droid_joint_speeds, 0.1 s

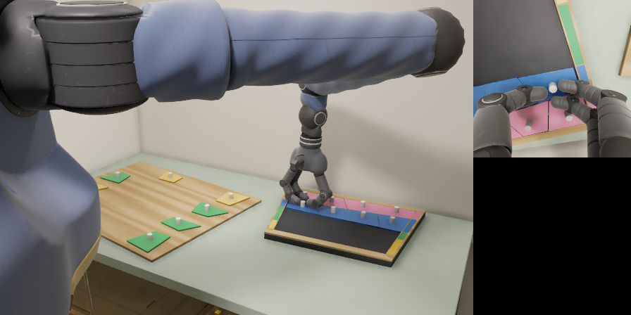R joints 92 65 -110 93 -70 1 66, 722 -561 26, 0 4 -100, 62 79 3, 10, tips 0 -19 158, 15 19 161, -15 9 158. Torso joints 741. Base. Camera -517 -470 600, 94 8 -33, 8 -100 0

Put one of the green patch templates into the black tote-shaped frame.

[0.06, 0.02, 0.06, 0.13, -0.11, 0.00, 0.15, 0.84, 0.000, 0.000, 0.000, 0.000, -0.012, 0.000, 0.000, 0.000, 0.000, 0.000, 0.000, 0.000, 0.00]
